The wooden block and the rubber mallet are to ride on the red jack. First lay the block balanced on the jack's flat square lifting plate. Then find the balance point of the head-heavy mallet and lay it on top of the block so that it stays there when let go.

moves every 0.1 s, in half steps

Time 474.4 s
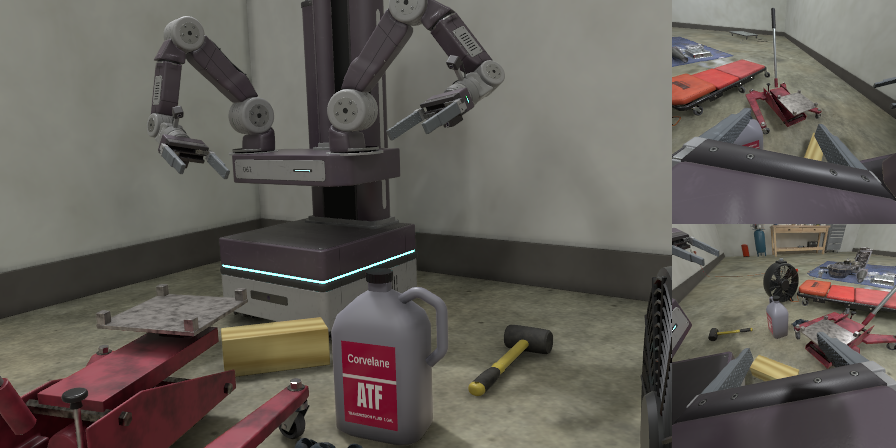C510 R419530627554542427427480435110e399441689 L536510587425540447447512584110e547437640

L500498500
R500504500 L500504500
R500516500e500518500 L499516502e500516500
R499532502e502534501 L497532501e497534501
R499546502e498546499 L498544499e500544500
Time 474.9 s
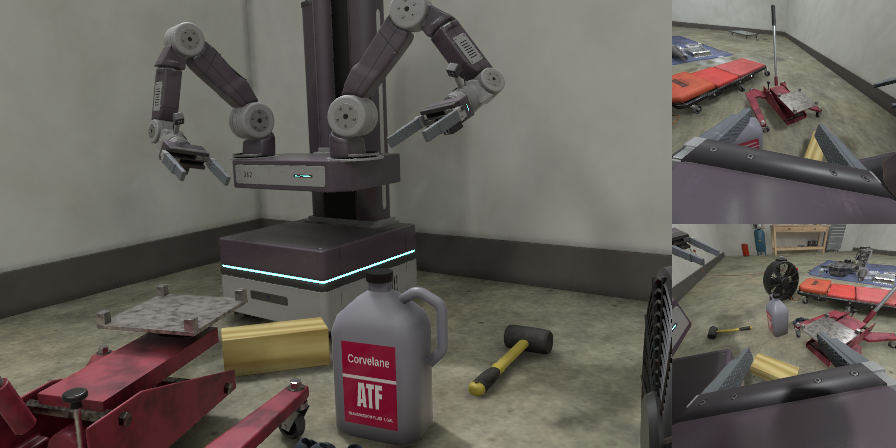C510 R419535628554542427427480435110e399445689 L536516587425540447447512584110e547441640

R498550499e493550496 L500550500e504546498
R498548499e495546497 L500548500e504544498
R500542500e498542499 L499542502e500542500
R500540500e502540501 L499538502e499540502
R500540500e502542501 L500540500e500542500
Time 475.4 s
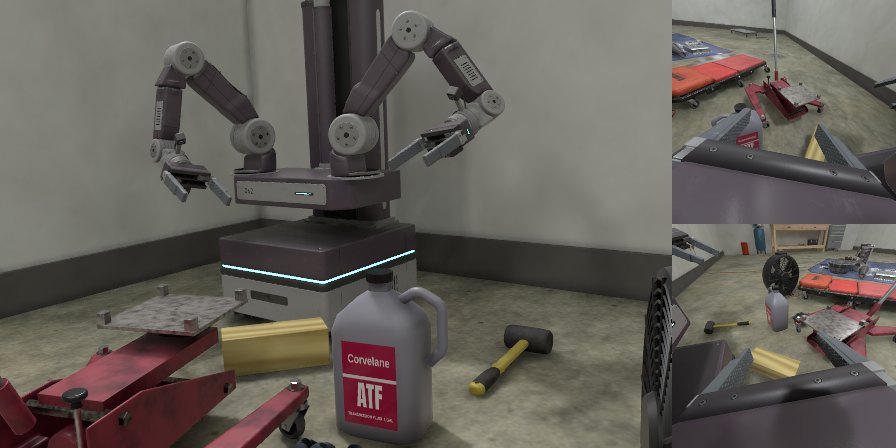C510 R419548627554542427427480435110e398458688 L536528587425540447447512584110e548452639

R499538502e503540502 L500538500e497540501
R499528502e509532508 L500528500e492536502
R500514500e508518505 Le493520503
R500502500
hold
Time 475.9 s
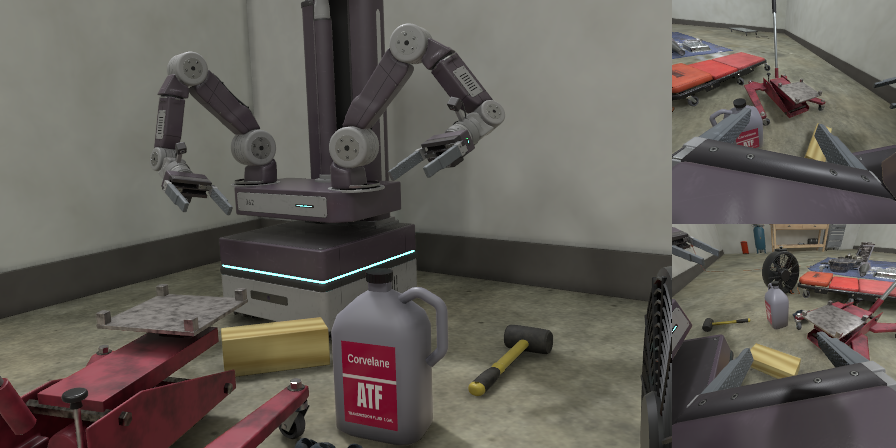C510 R419552627554542427427480435110e399464689 L536533587426540447447512584110e546460640

hold
hold
L478514500503502499500
L458528499505506496500
L443538497507508493500
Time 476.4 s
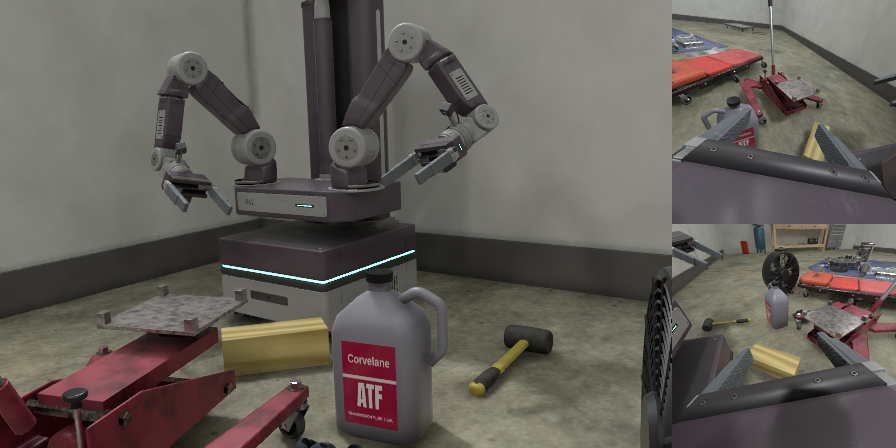C510 R419552628554542427427480435110e399464689 L530537586425543450449511585110e545459639

L433546498509510494500
L420554499511510493500
L413558499513510491500
L410560500513512491500
L410562500513514491500
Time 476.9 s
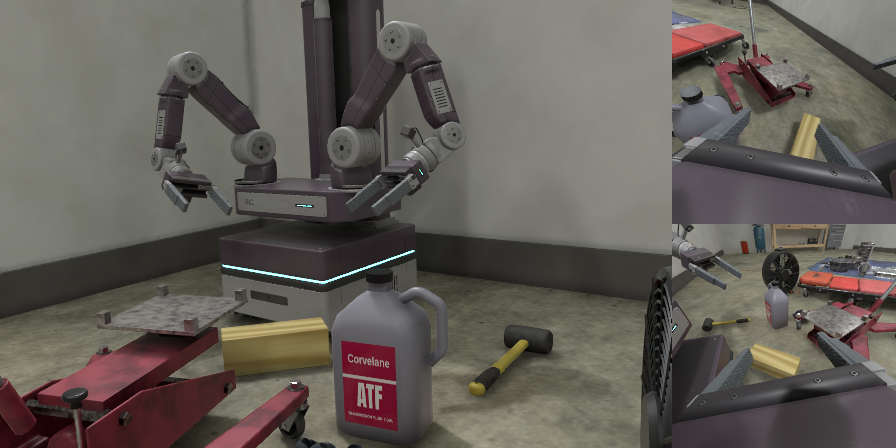C510 R419552628554542427427480435110e399464689 L508552586423552463459504591110e540459631

L409562502513514491500
L409562502514514490500
L411564503514512490500
L412566504514512490500
L414566505512512489500
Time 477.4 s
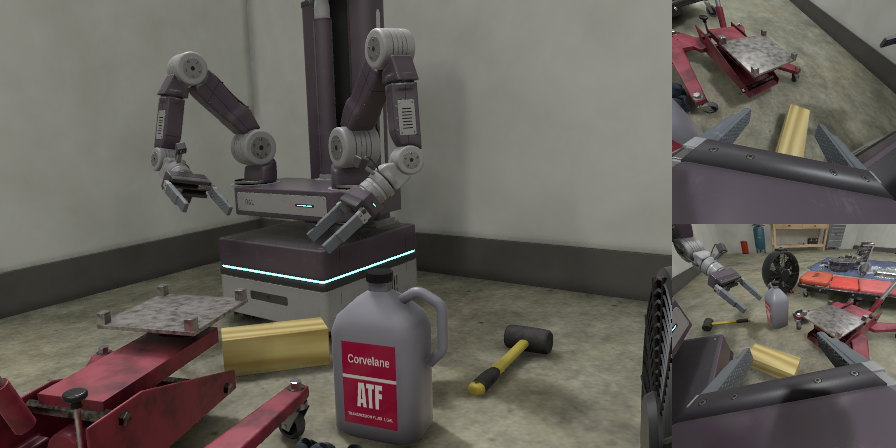C510 R419552627554542427427480435110e399464689 L483570587425563480471496596110e531464614

L416568506509510489500
L418572510509508489500
L421574512507508488500
L427574515504508490500
L433576517501506491500
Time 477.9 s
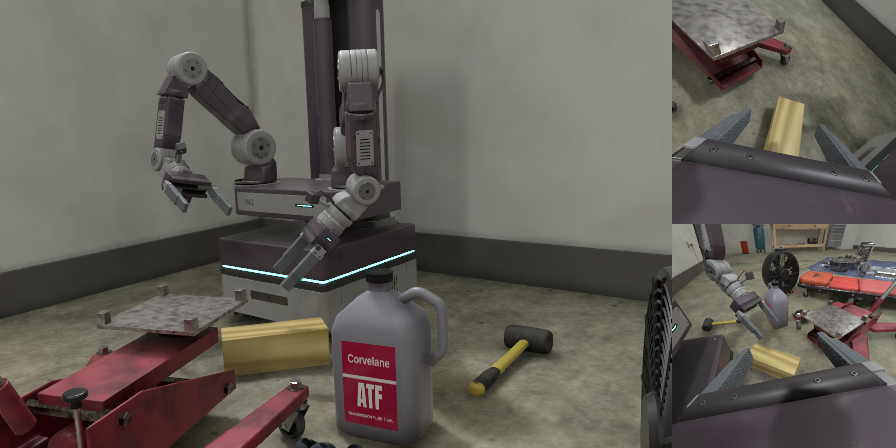C510 R419552627554542427427480435110e399464689 L462590591430571491479491597110e512476597

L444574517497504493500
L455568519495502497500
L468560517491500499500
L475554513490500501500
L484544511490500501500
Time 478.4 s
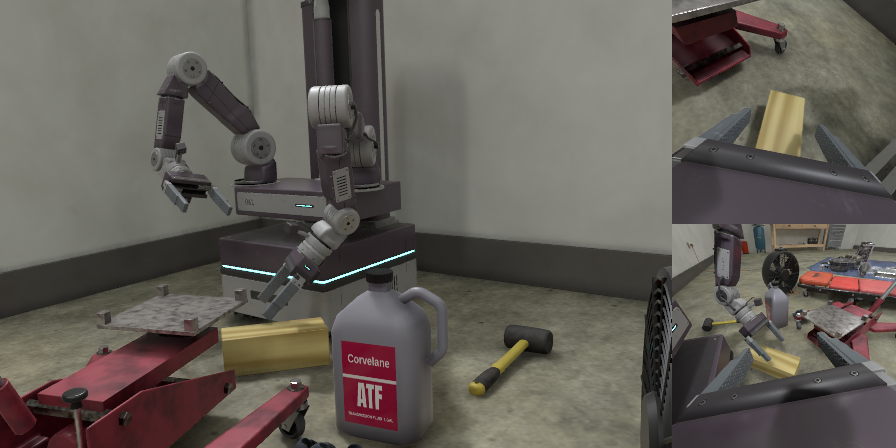C510 R419552627554542427427480435110e399464689 L452607595431572488480497598110e497495589

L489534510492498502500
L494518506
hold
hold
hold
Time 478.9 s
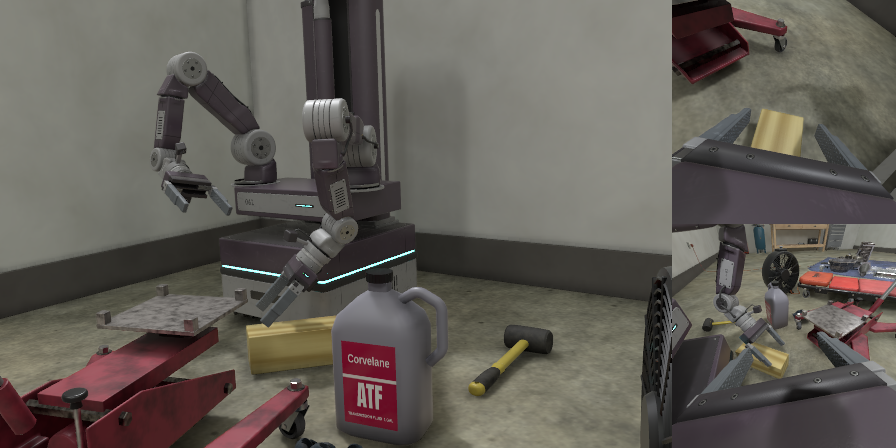C510 R419552627554542427427480435110e399464689 L451611596431571486480500598110e494502587

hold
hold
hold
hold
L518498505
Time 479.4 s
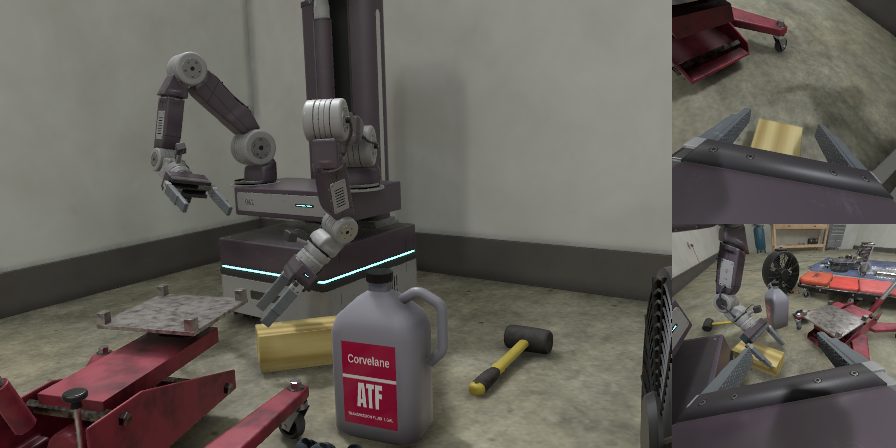C510 R419553627554542427427480435110e399464689 L452611596431571486480500598110e494502587

L540500509500500496500
L556506512500500493500
L561514512501500491500
L547532508503500492500
L527550505
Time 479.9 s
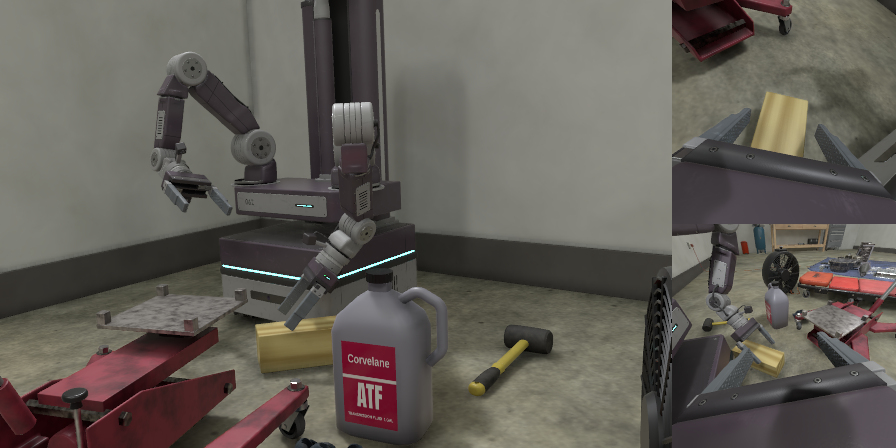C510 R419552627554542427427480435110e399464689 L465616599435575486480500598110e508505585

L511554502
L502550501
L498542499
L498534499
L498526499
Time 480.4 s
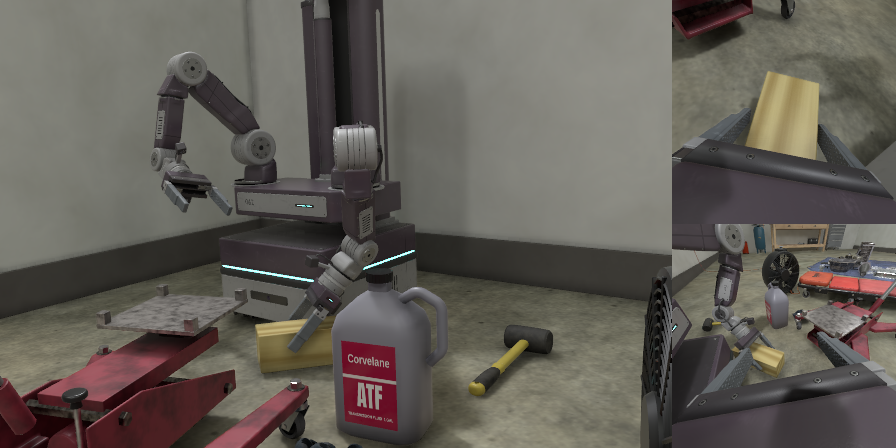C510 R419552627554542427427480435110e399464689 L465628599435575487480500598110e509518583

L498520499
L498510499
L500502500
hold
L500498500501500498460
L500498500500500500460
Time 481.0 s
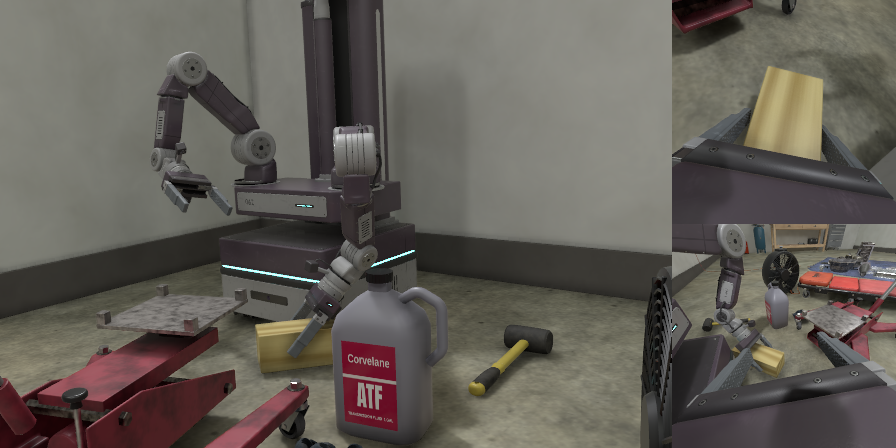C510 R419552627554542427427480435110e399464689 L465630599436575487480500598110e508520583

L500498500500500500460
L500500500500500500460
L500498500500500500490
L500484500500500500490
L500468500500500500490
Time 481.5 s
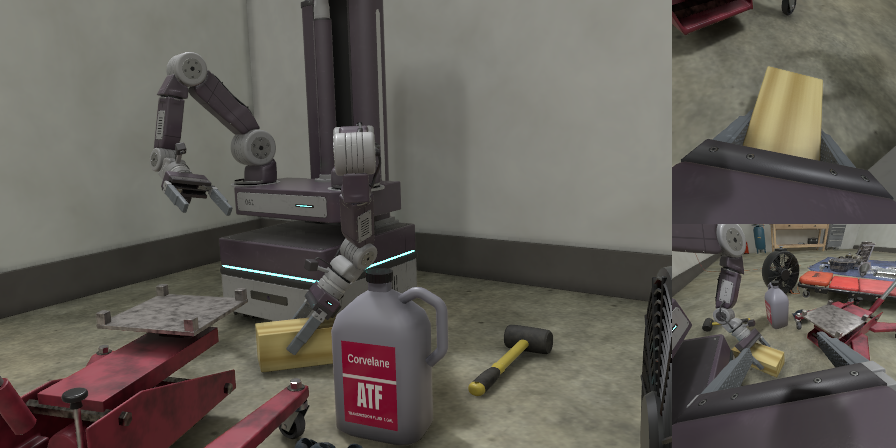C510 R419553627554542427427480435110e399464689 L465629599436575487479500598089e508520583

L500450500
L503440499
L502458501
L502482501
hold
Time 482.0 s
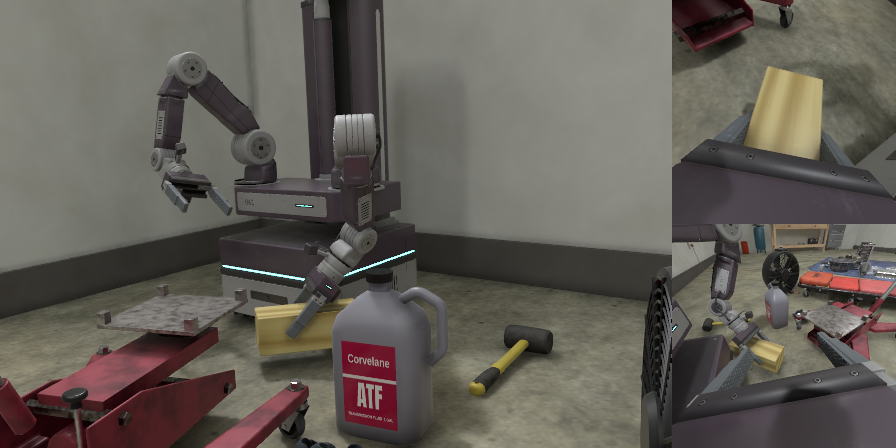C510 R419553627554542427427480435110e399464689 L465620599435575486480500598089e509510584

hold
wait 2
L497472493500502496500
L494448484
L488430478499502497500
L483418475
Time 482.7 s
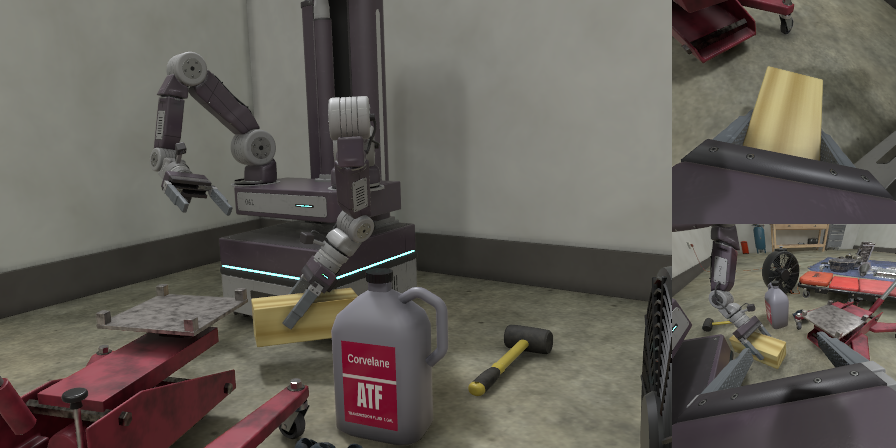C510 R419553627554542427427480435110e399464689 L463612596436576487480500598089e506499586

L477406469
L472398466500496500500
L469396464498490499500
L465396461498486499500
L460398455497482501500
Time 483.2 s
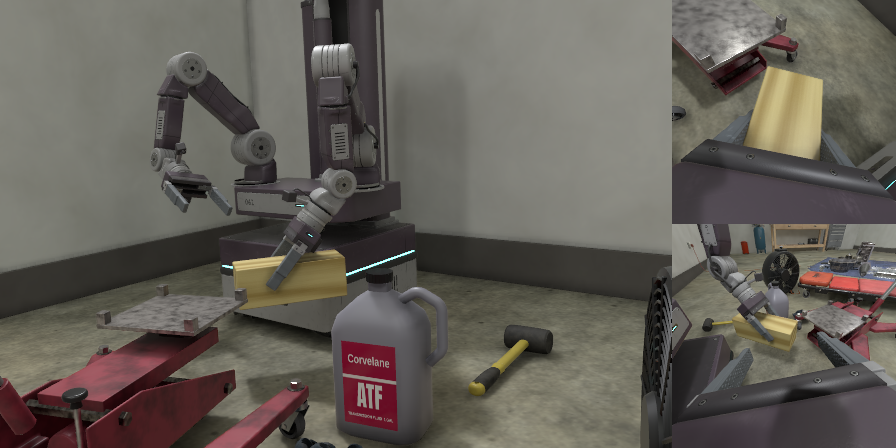C510 R419553627554542427427480435110e399464689 L455586587438577483474500597089e499470604

L456402451497478501500
L451410443498472503500
L449418435498468503500
L446428428498466503500
L446438421498464503500
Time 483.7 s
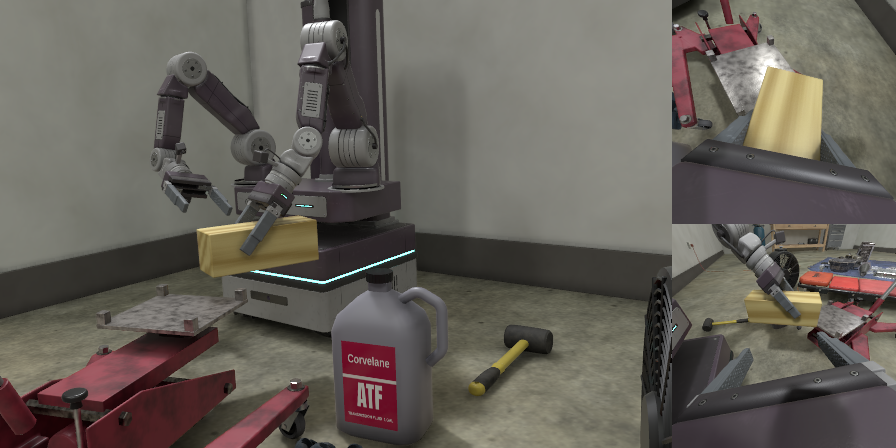C510 R419553627554542427427480435110e399464689 L442564571444576466449500586089e494458622

L446454416499462502500
L446466414500462500500
L449480413501462498500
L451490412501462498500
L456502416501466498500
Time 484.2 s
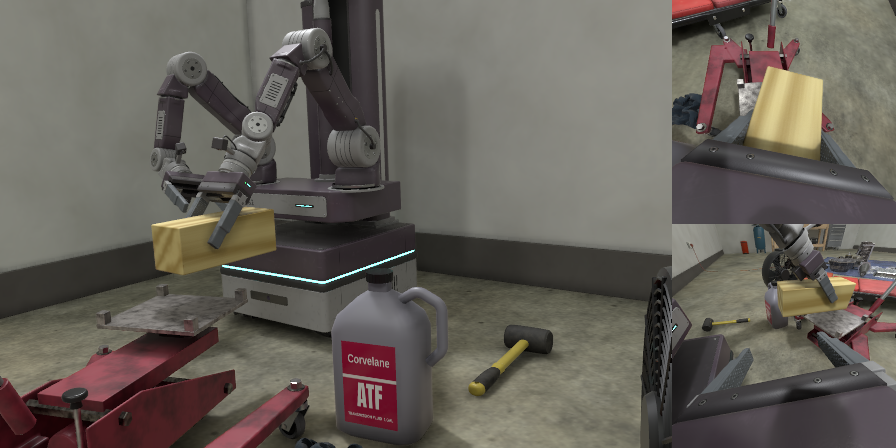C510 R419553627554542427427480435110e399464689 L427558547460576449422500562089e483463619

L461510423502468497500
L467516429501470498500
L470522436501474498500
L477526443498480499500
L482528453498484499500
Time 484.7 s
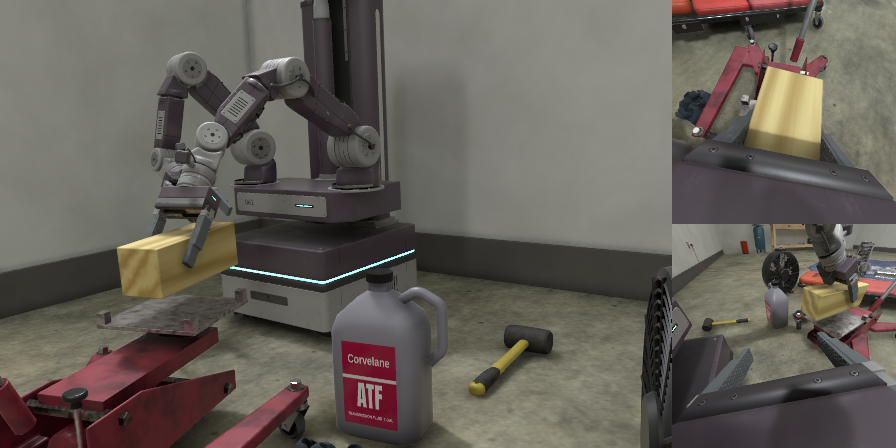C510 R419553627554542427427480435110e399464689 L417564528475577441408501539089e470479610

L489528462499488502500
L492528471499492502500
L498526485500496500500
L502522497
L505512503
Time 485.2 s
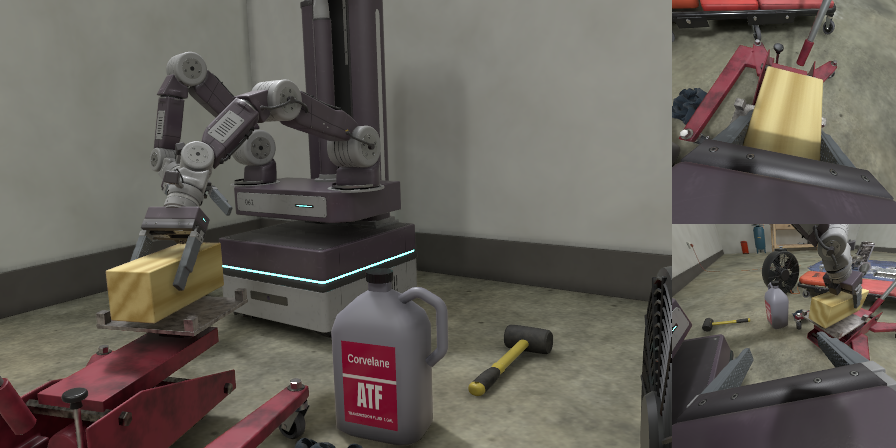C510 R419553627554542427427480435110e399464689 L414572521479576438405500533089e466490606

hold
hold
hold
hold
L502494504503500499500
L504494505
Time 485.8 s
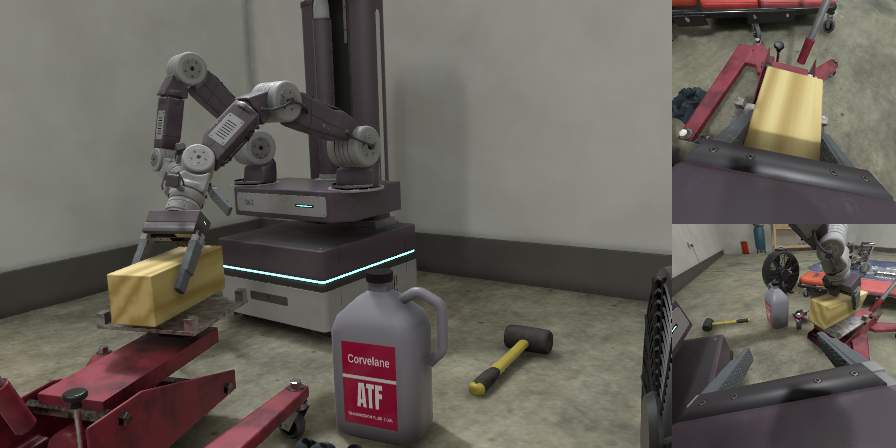C510 R419553627554542427427480435110e399464689 L415573521479576439406500533089e466491606

hold
hold
hold
L505498503
L507502504
L507506504500500500500
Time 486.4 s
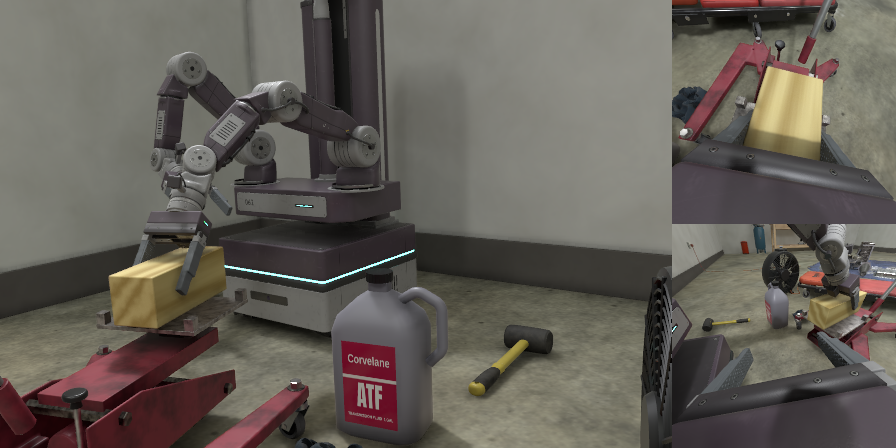C510 R419553627554542427427480435110e399464689 L416574521479576439406500533089e467491605

L504504505
L504504505
L501500506
L501498506
hold
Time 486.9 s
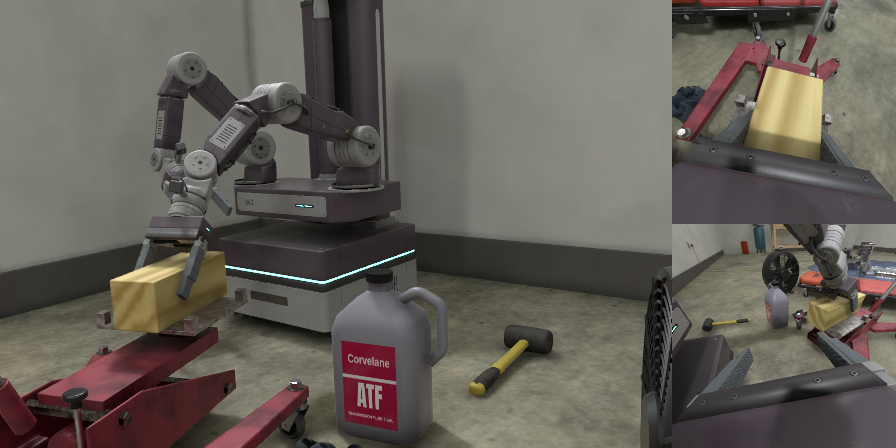C510 R419553627554542427427480435110e399464689 L416575521478575438406500533089e466491605

hold
L502502504500500500521
hold
hold
L503500502
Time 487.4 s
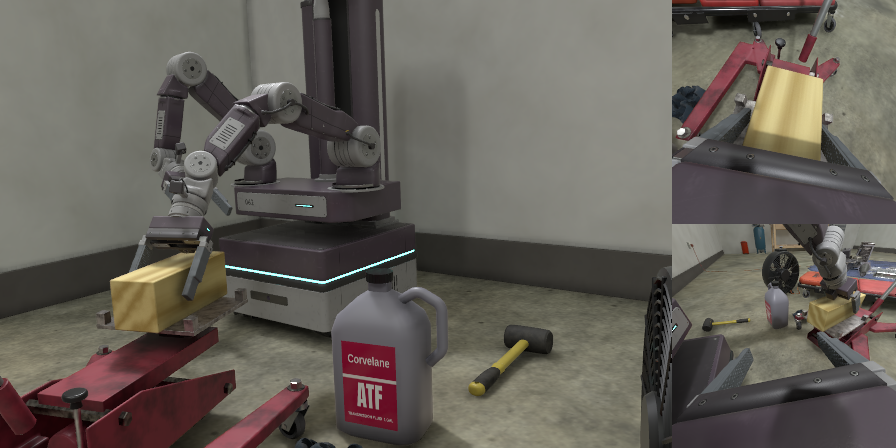C510 R419553627554542427427480435110e399464689 L416576522478575438406500533110e466491605

hold
hold
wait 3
L498498499
hold
hold
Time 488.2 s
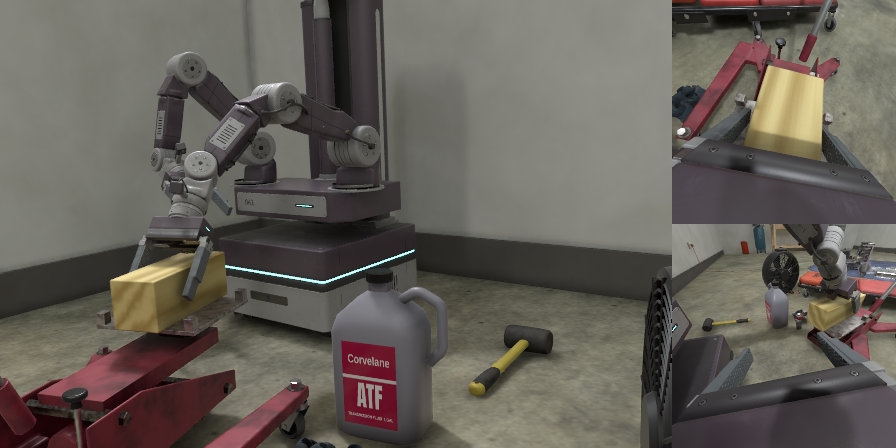C510 R419553627554542427427480435110e399464689 L416576522478575438406500533110e466492605

hold
L504478509
L507454519
L509434527
L514428530
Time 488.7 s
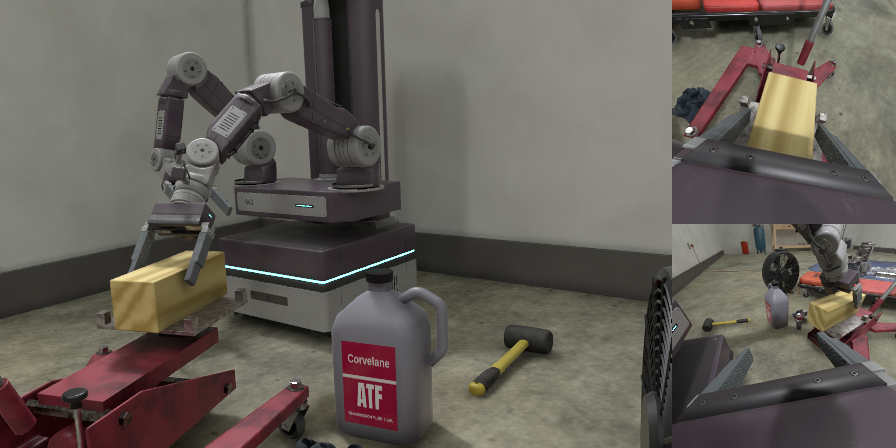C510 R419553627554541427427480435110e399464689 L417568525478575438406500533110e468484608

L532428535502498497500
L555436540504496493500
L580450541505494489500
L596462542505492484500
L604476542506490483500
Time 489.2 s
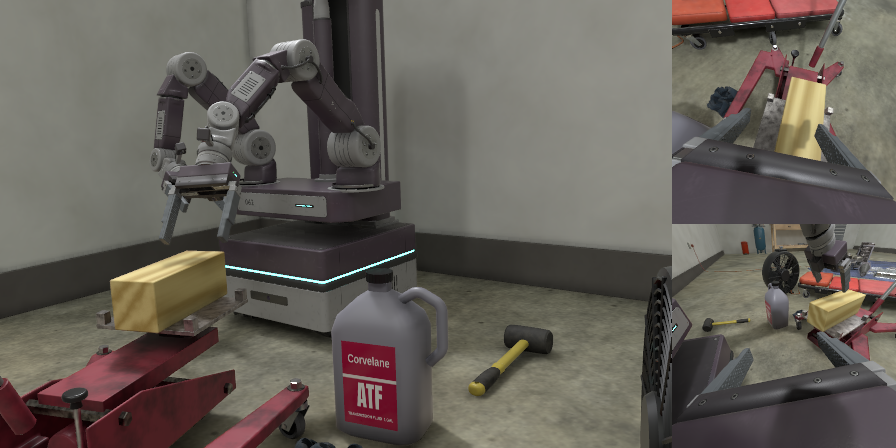C510 R419553627554541427427480435110e399464689 L433552535486578439405506530110e478467618

L608486542507490481500
L609496541508492479500
L609502541509492478500
L609512541511492476500
L610520539511494476500
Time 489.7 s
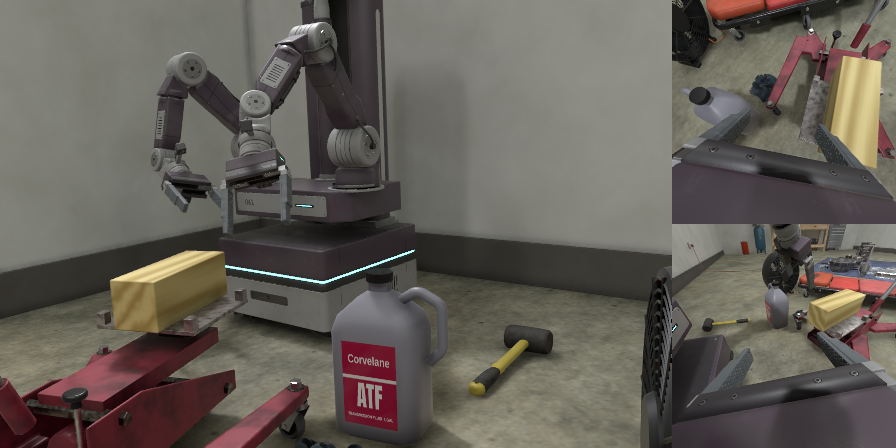C510 R419552627554541427427480435110e399464689 L462552545505583444405522524110e488458625

L610526536511494476500
L607530537511494476500
L606534539513494475500
L605538536515494476500
L603542535515494476500
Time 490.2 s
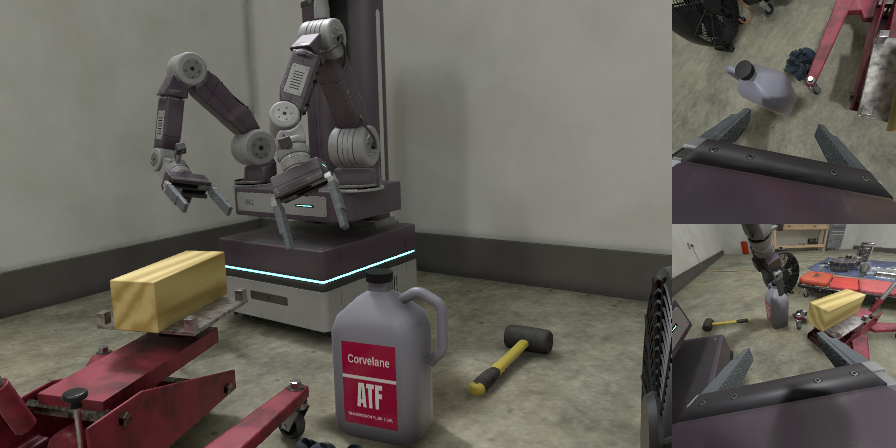C510 R419552627554542427427480435110e399464689 L490561555525585453411539523110e494456625

L602544536515494476460
L600546537517496477460
L599548539518496478460
L599548539520496480460
L597550538521496482464
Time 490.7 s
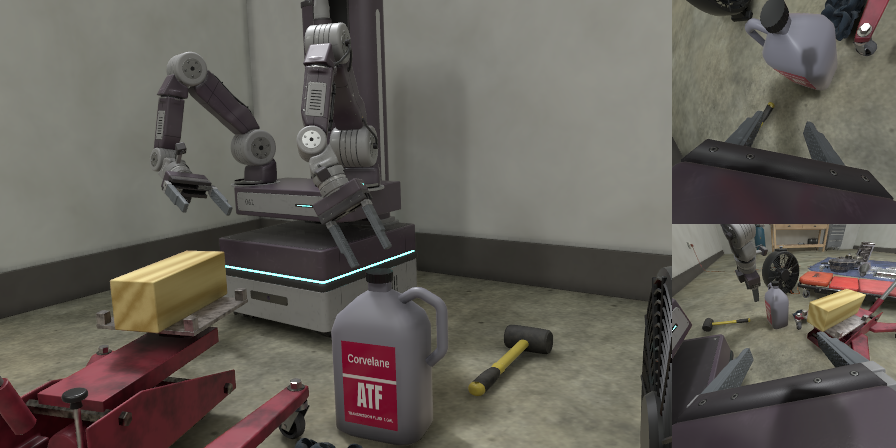C510 R419552627554542427427480435110e399464689 L517573564543584468419552527070e497460616

L594552538521498482500
L593554540521498482500
L591554539521498485500
L590554538520498487500
L590556538520498487500
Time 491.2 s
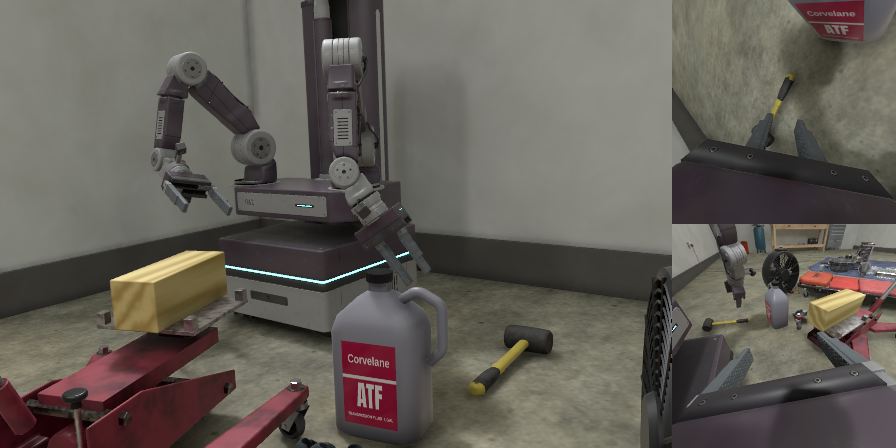C510 R419552627554542427427480435110e399464689 L541588574555582485426556537038e505471602

L588558537522498488500
L588560537521498490500
L586560536518498490500
L583560534517500492500
L580558531516502494500
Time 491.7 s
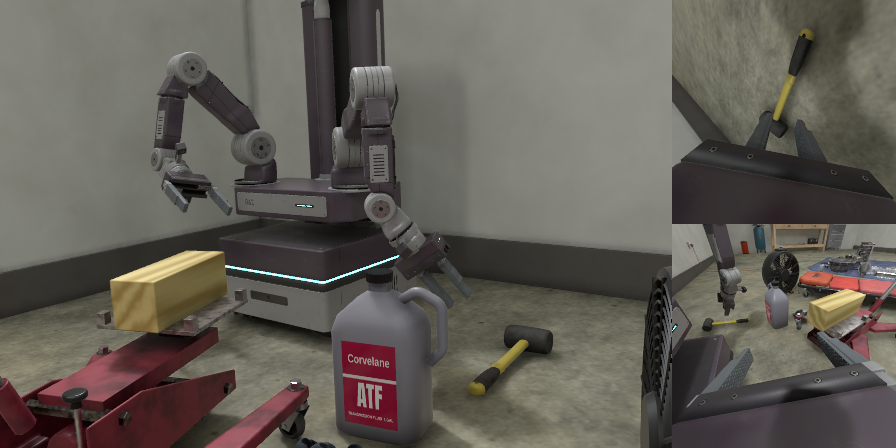C510 R419552627554542427427480435110e399464689 L565604583562578501430555546038e521488591

L574554528514502492500
L567548526511502493500
L557542522509502494500
L548536518508500495500
L538530515508500495500
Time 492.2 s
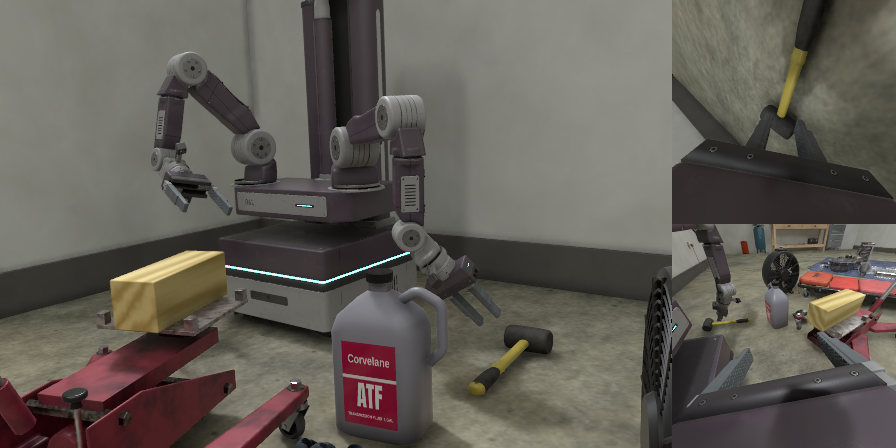C510 R419552627554542427427480435110e399464689 L582617589566574508434553552038e534503589

L531522510507502497500
L517512506
hold
hold
hold
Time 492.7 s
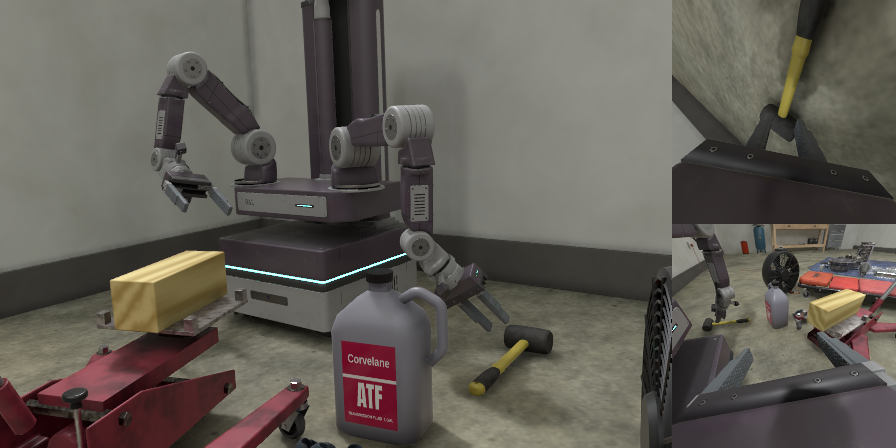C510 R419552627554542427427480435110e399464689 L586620591567573510435553555038e537507590

hold
hold
L512512500
L525526502
L532536501
L532538501
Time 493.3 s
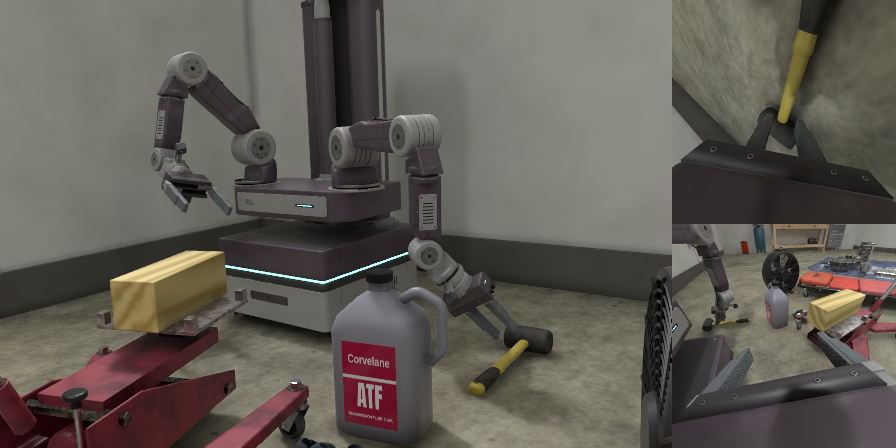C510 R419552627554542427427480435110e399464689 L591626591567573510435552555038e541512591

L531536503
L529530502
L525526502
L521522501
L516518501
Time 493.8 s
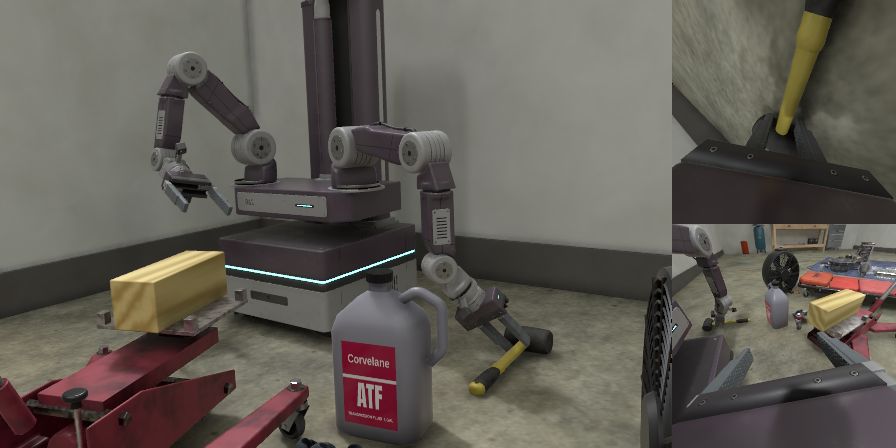C510 R419552627554542427427480435110e399464689 L598634592567573510435552555038e546521593

L512512500
L507506500
hold
L502500501498500499462
hold
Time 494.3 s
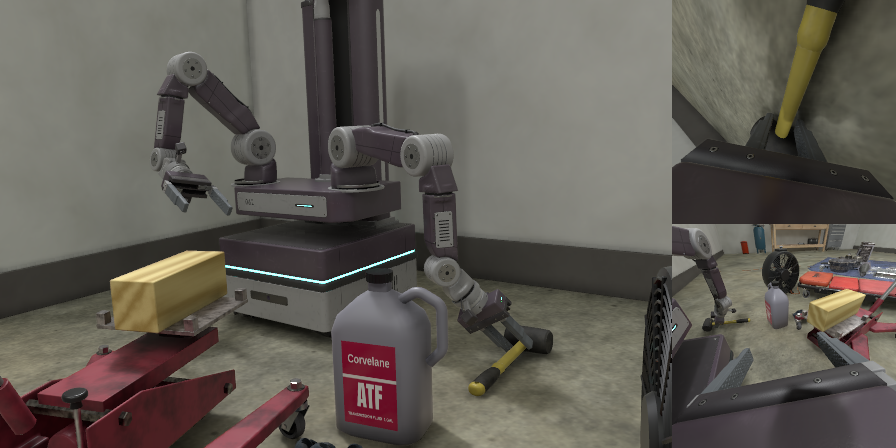C510 R419552627554542427427480435110e399464689 L599636592567573510435553554038e547523594

hold
hold
hold
hold
L500492500
L500478500
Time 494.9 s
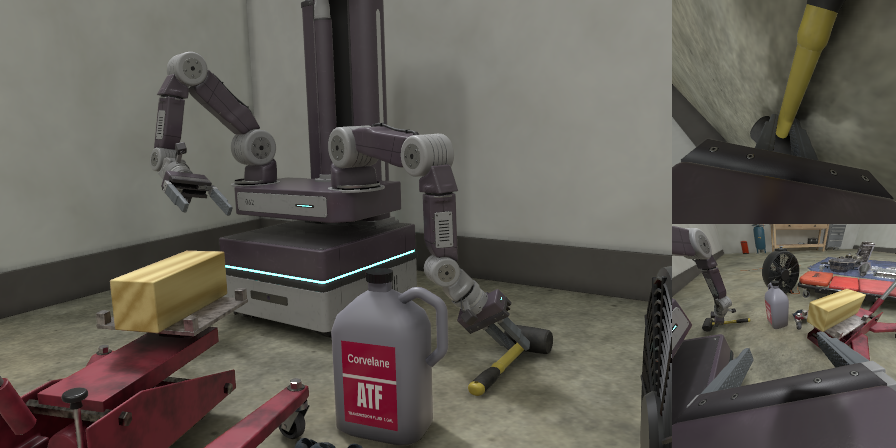C510 R419552627554542427427480435110e399464689 L599635592567573510435553554022e548523594

L501458498
L501444498
L500450500
L500470500
hold
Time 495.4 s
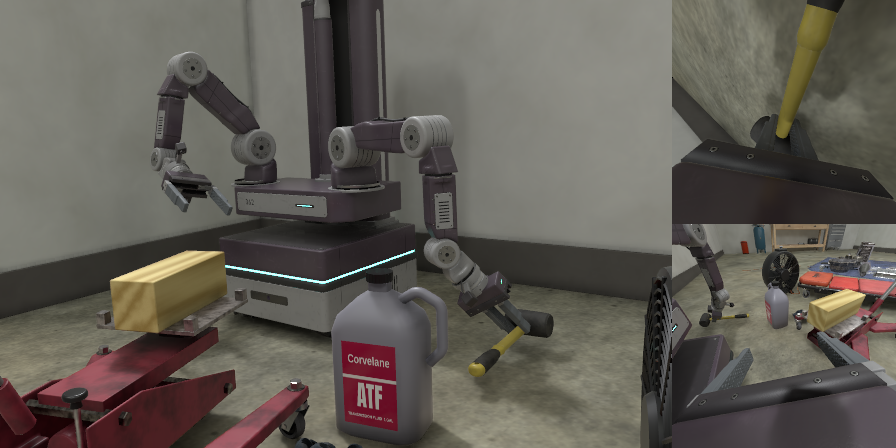C510 R419552627554542427427480435110e399464689 L599626592567573510435553554022e548513594

hold
L495482497501508498500
L489468491503516499500
L484454485504524500500
L478446482504528500500
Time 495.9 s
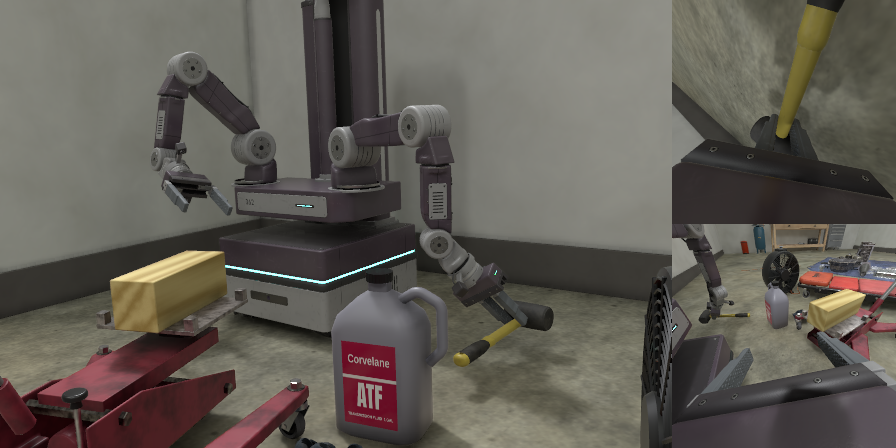C510 R419552627554542427427480435110e399464689 L596619589568573502443551564022e546507594

L472438477504532500500
L467432474504534500500
L463428472503536502500
L462426471503538502500
L457426468503538502500
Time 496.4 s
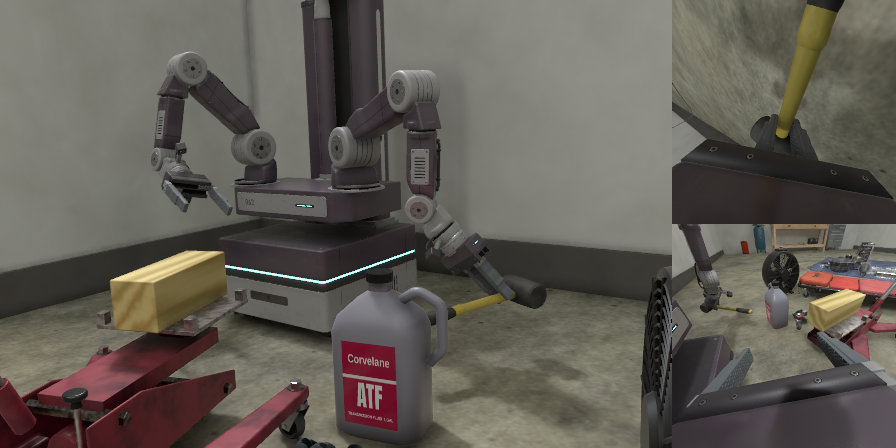C510 R419552627554542427427480435110e399464689 L586601582563575481467548581022e541488598

L453426466503538502500
L450426463503536499500
L446426461501536498500
L441426458500538500500
L435426457498540499500
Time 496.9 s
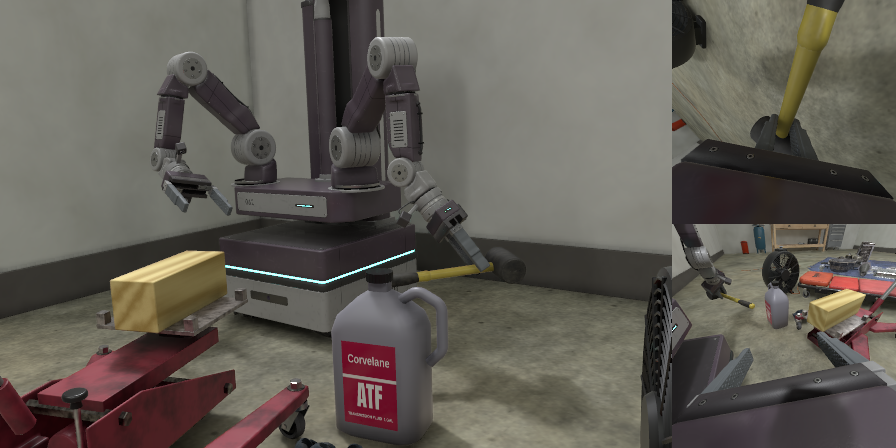C510 R419552627554542427427480435110e399464689 L571582572553576462497546589022e531470608

L429426455497538498500
L426428453497538498500
L420430451497538498500
L415434451496538500500
L411438450496538500500
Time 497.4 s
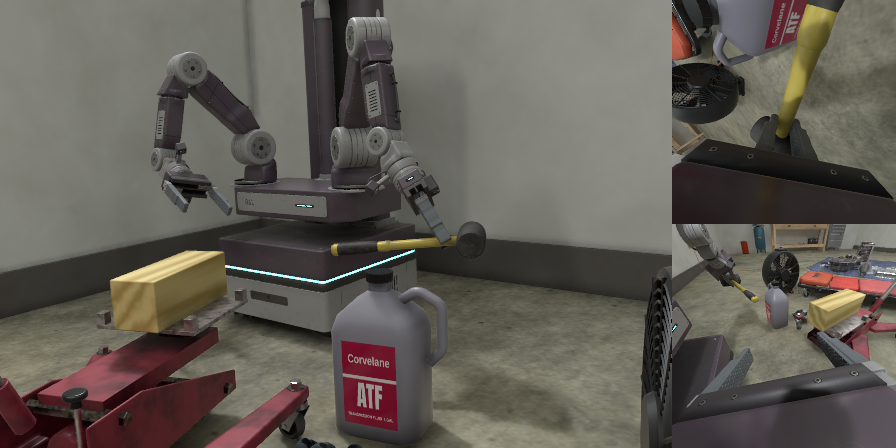C510 R419552627554542427427480435110e399464689 L550565560537574444528548583022e519457621

L407440453496536500500
L403442455496536500500
L399446457497536501500
L394452461497536501500
L392454465496536502500
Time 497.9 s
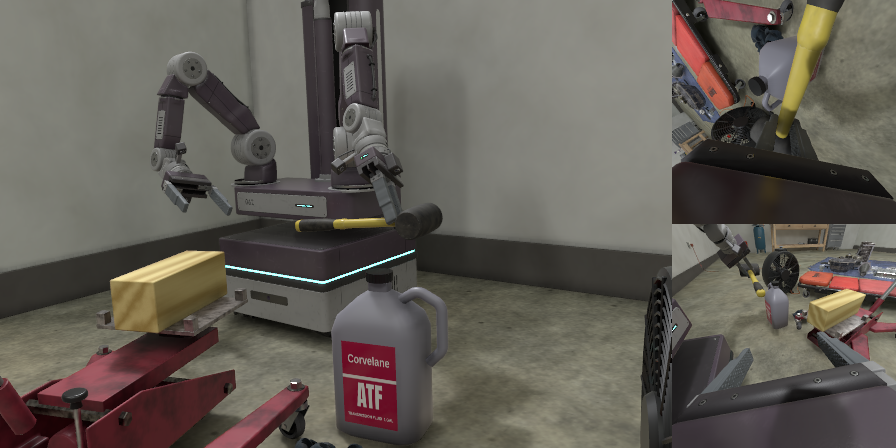C510 R419553627554542427427480435110e399464689 L523552549516573434554550568022e511451632

L390458468498536503500
L388462472499536502500
L384466474499536502500
L382470477501536503500
L380476481502538501500
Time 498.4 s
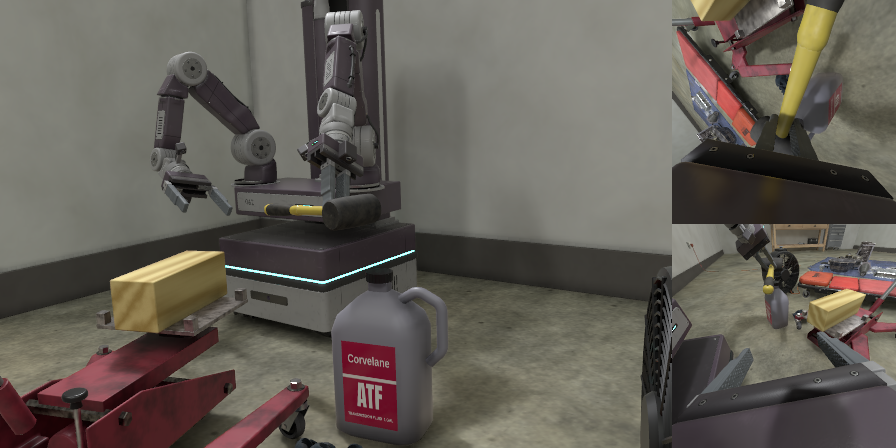C510 R419553627554542427427480435110e399464689 L493545543493574433572550548022e507451634

L380480483502538501500
L388482486502536501500
L394486487502534501500
L397490487499536502500
L394494487499536502500
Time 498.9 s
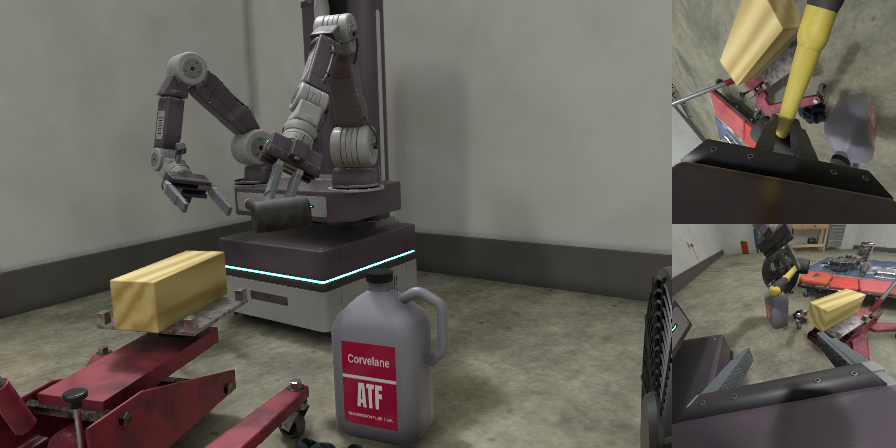C510 R419553627554542427427480435110e399464689 L465544540472576441584549523022e501453628

L394496487496538502500
L397500487496538502500
L401504485496538502500
L404508487496536502500
L409510487495536504500
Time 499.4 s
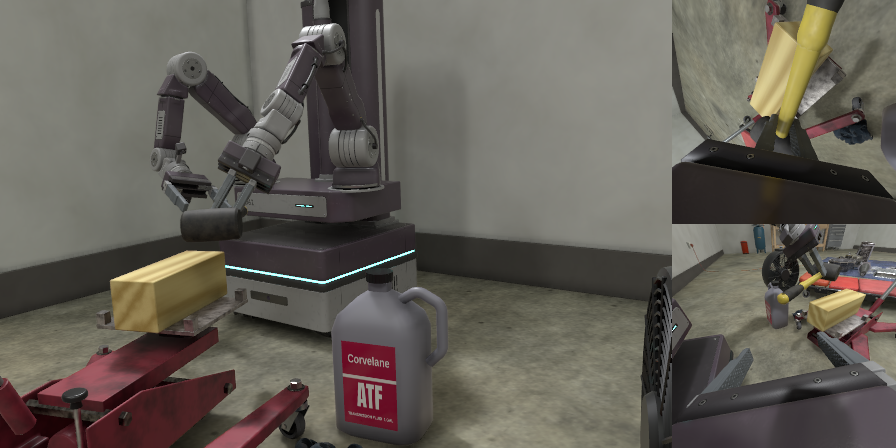C510 R419553627554542427427480435110e399464689 L439548537453575453587549492022e493460618

L415510489496534507500
L424510490496530507500
L434510492496526507500
L447510495497522505500
L457512497498518503500
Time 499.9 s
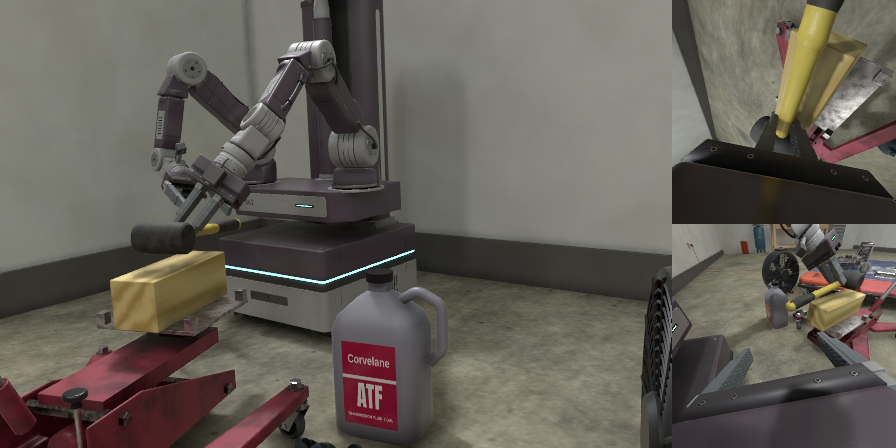C510 R419553627554542427427480435110e399464689 L422552535440572465580552469022e487470608

L472516499498510503500
L489520498
L500512500
hold
hold
L500494500
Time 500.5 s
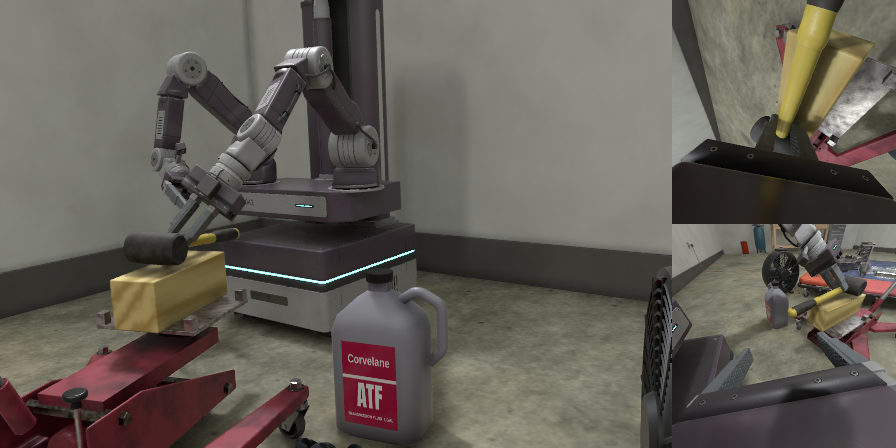C510 R419553627554542427427480435110e399464689 L419557535438571467579552467022e485473606

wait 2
L500494500
hold
L499494502499500502500
hold
L500494500
hold
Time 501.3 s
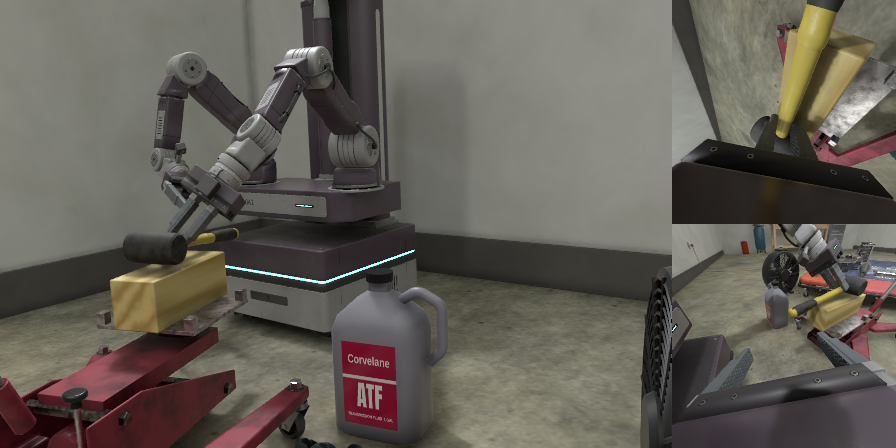C510 R419553627554542427427480435110e399464689 L419556535438571467578553467022e485473606

L501498498
L501502498
L503506499497500501500
L503506499
L502504501
